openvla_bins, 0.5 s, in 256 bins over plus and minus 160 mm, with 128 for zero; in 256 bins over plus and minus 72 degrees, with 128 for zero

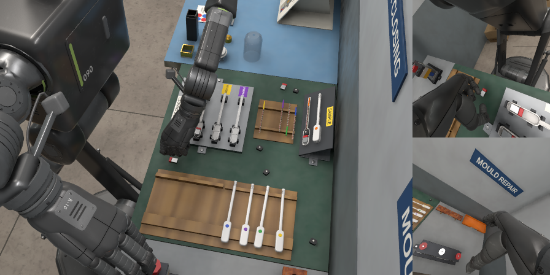R -131 149 650, 0 60 80, 93 28 -22, 96, tips 15 -12 123, 21 106 124, 4 106 125, -13 107 122, -28 104 102. L -72 27 1319, 14 52 84, 71 -64 28, 12, tips 17 -28 107, 17 -66 107, 6 -44 74, -10 -40 66, -21 -39 59. Base. Camera 1102, 0 -60 -80

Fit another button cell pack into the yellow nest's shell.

128 127 128 128 128 128 255 128 128 128 128 128 128 128 128 128 128 128 128 128 128 128 117 148 129 116 93 97 32 128 128 128 128 128 128 128 128 128 128 128 128 128 128 128 128 128 128
